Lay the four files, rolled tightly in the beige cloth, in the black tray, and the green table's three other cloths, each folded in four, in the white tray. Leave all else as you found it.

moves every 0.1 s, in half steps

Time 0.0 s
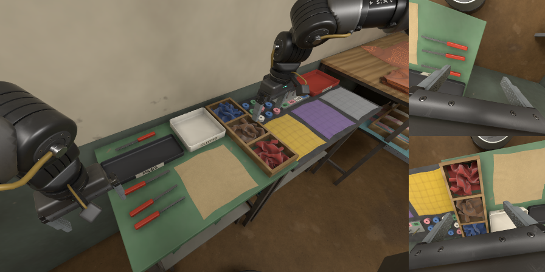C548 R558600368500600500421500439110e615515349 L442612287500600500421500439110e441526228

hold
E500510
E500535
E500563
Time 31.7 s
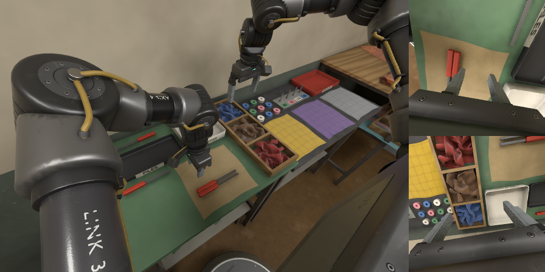C548 R539600392500600500421500439110e597515373 L499638334501600506446495584050e459538293

L408490555513498499500
L404492557513498499500
L404492557513498499500
L408492558513498499500e475504484
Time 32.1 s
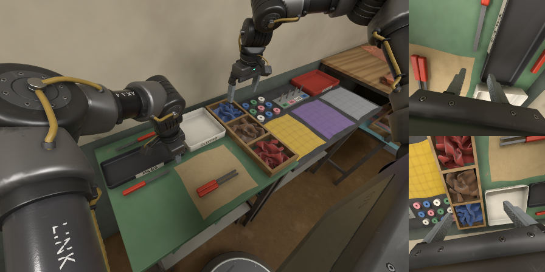C548 R539600392500600500421500439110e597515373 L476636348503599516444488582047e451539288

L409492556513498499500
L418492554510498499500
L425494550510498499500
L438498546
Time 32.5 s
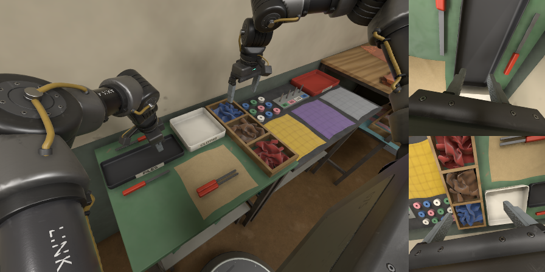C548 R539600392500600500421500439110e597515373 L459634359503597523443483581047e448542286

L446502539507498500500
L456508539507498500500
L456514536
L458520535504500500500
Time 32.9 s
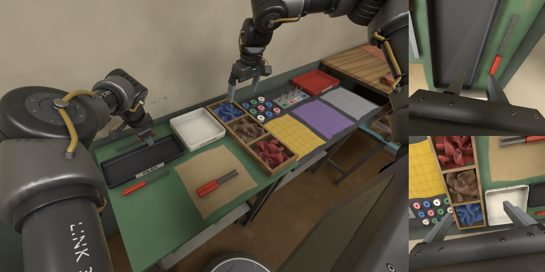C548 R539600391500600500421500439110e597515373 L450636368504597526442481580047e450547289

L461526535506498499497
L463526531
L468524527503498499500
L478518519
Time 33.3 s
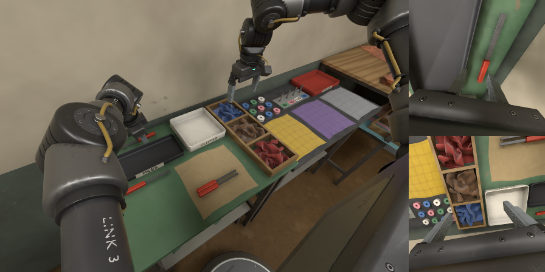C548 R539600392500600500421500439110e597515373 L442642374505596528441480578044e456557293

L485514512502500501500
hold
hold
hold
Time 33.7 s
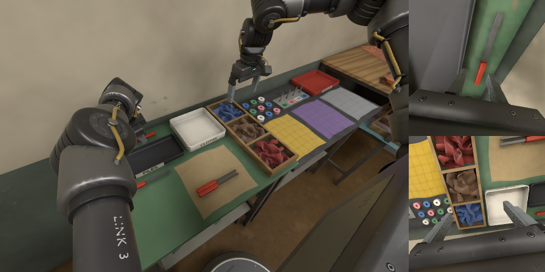C548 R539600392500600500421500439110e597515373 L441643375504596528442479579044e458560295

hold
L497506505502498501497
L493514507502498501495
L492524509
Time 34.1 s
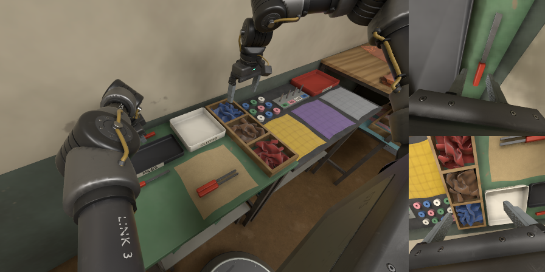C548 R539600391500600500421500439110e597515373 L440645376503596529441478578039e459562295

L491526511500500500496
L495522508
L498516503
L499514502
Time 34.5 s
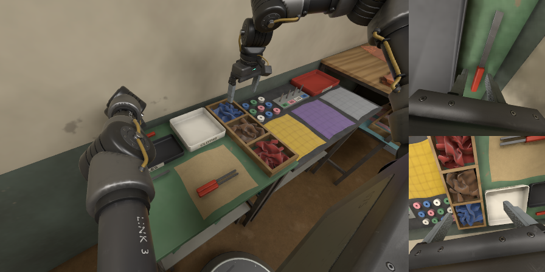C548 R539600392500600500421500439110e597515373 L440649377504596529441479578038e464570297

L497512501500500500495
L499508502
L498506499500500500493
hold
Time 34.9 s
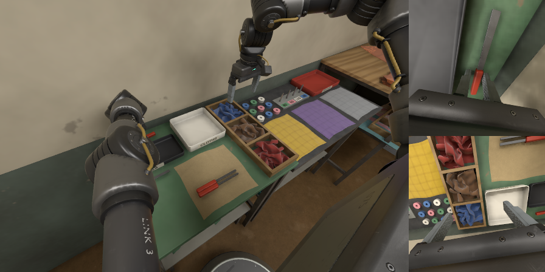C548 R539600392500600500421500439110e597515373 L439651377504596529441479578026e466573298

L500502500
hold
L500500500500500500493
L500502500
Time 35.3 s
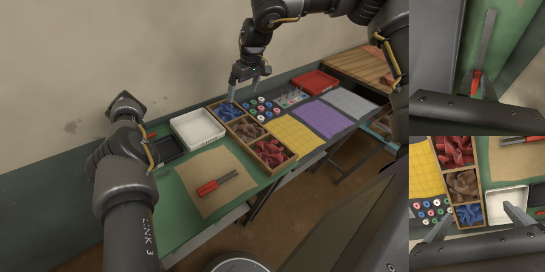C548 R539600391500600500421500439110e597515373 L439651377504596529441479578019e466573298

L500502500500500500497
hold
hold
L500500500500498500494
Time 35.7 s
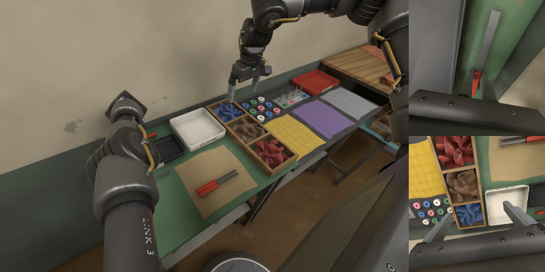C548 R539600391500600500421500439110e597515373 L439651377504596529441479578016e466573298

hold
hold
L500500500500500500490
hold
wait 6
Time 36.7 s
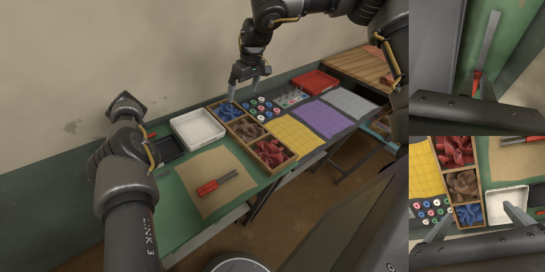C548 R539600391500600500421500439110e597515373 L439651378504596529440479578015e466573298

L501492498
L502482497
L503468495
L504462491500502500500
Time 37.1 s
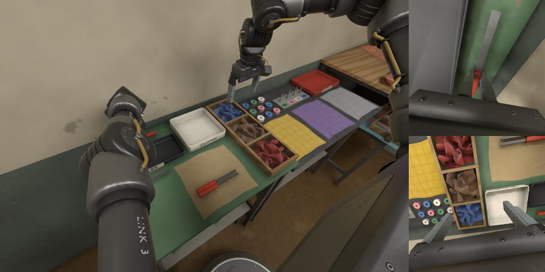C548 R539600392500600500421500439110e597515373 L440648377504596529440479577016e464569297

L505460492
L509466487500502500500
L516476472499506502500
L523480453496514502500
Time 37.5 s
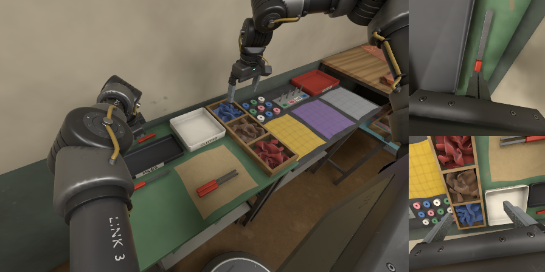C548 R539600392500600500421500439110e597515373 L441641374503596529442478579001e456558293

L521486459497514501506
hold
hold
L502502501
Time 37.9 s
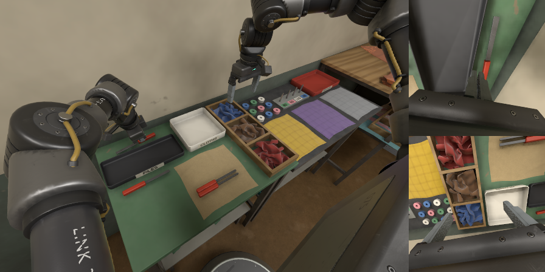C548 R539600391500600500421500439110e597515373 L444639368505596528447479582003e449553289

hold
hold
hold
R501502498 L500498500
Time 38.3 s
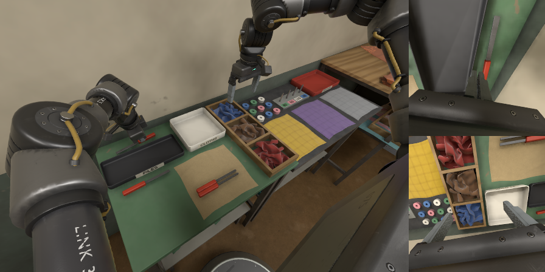C548 R539600391500600500421500439110e597515373 L444640368505596528447479582003e449553289

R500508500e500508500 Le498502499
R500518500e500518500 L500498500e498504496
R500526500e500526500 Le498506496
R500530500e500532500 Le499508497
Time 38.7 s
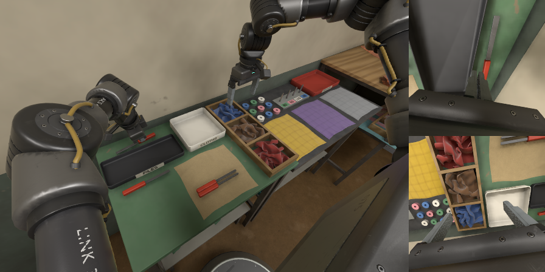C548 R539603391500600500421500439110e597519373 L444640369505596528447479582003e449554289

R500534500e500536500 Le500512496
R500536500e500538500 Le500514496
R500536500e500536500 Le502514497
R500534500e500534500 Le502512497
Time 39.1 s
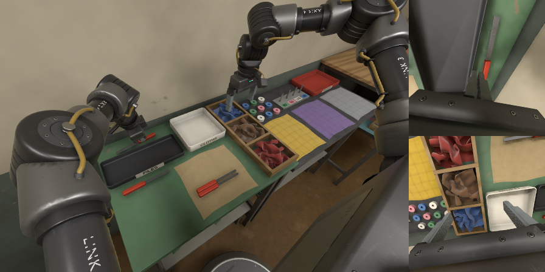C548 R539611392500600500421500439110e597527373 L444639369505596528447479582003e449557288

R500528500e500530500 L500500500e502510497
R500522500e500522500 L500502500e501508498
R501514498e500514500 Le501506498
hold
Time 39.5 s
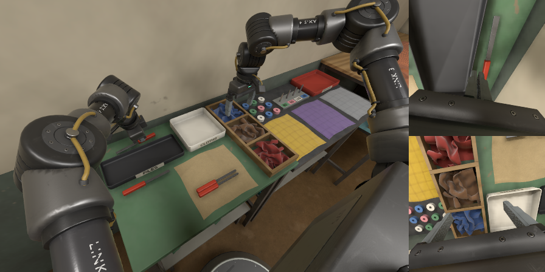C548 R539616392500600500421500439110e597532373 L444640369505596528447479582003e450559288

hold
hold
hold
L498504503496498502508
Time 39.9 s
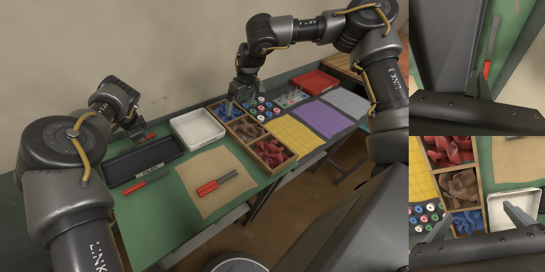C548 R539616391500600500421500439110e597532373 L444640369505596527447479582003e450559288

L496508507493494503515
R500500500 L493514515487492506500
L488518516483488508513
L490516520485488509500
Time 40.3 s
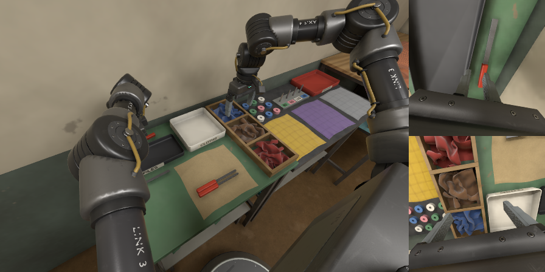C548 R539616391500600500421500439110e597532373 L442643371499598518442485580026e462565296

L497506515491492506500
hold
hold
L498502499
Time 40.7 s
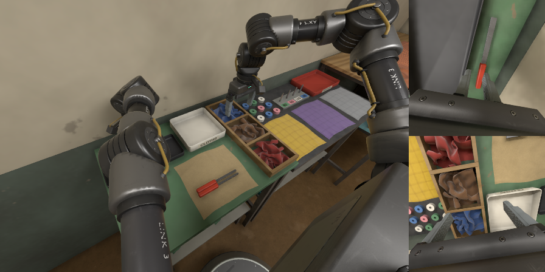C548 R539616391500600500421500439110e597532373 L442643373497599516441486579026e471571300

hold
hold
hold
hold
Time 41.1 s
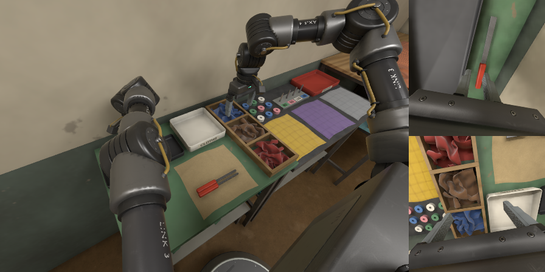C548 R539616392500600500421500439110e597532373 L442643373497599515441486579026e471572300

hold
L501502498e488486497
L503502499e486482496
Le493488496
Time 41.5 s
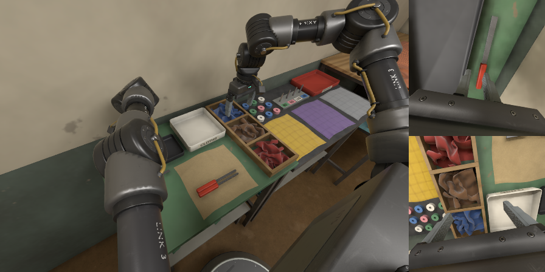C548 R539616391500600500421500439110e597532373 L442644373497599515441486579026e470570300

L498498499500498500500
hold
L500500500
hold
hold
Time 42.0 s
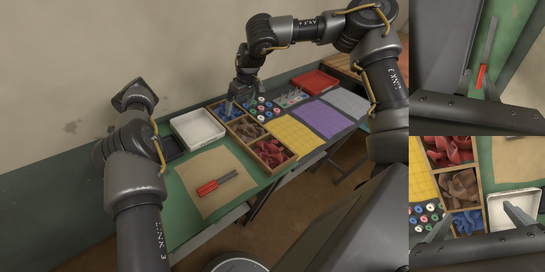C548 R539616391500600500421500439110e597532373 L442644373496599515440486579026e470569300

L502500497 B501500500
L505500492 B503500500
L508498488 B507500500
L512500484 B510500500
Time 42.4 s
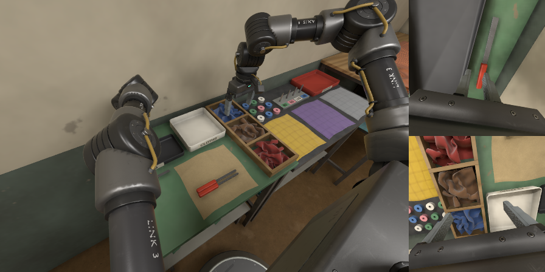C548 R538616393500600500421500439110e596532374 L443643373496599516440485579026e467567300

L514502483 B512500500
L515500481 B513500500
L516498479 B512500500
L514498483 B510500499
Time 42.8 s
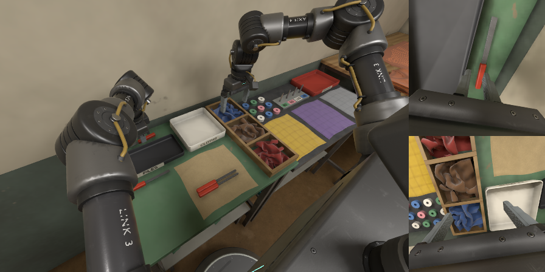C548 R535616397500600500421500439110e593532378 L442644373496599516440485579026e457561300

L510500488 B507500499
L505498492
hold
L501498498
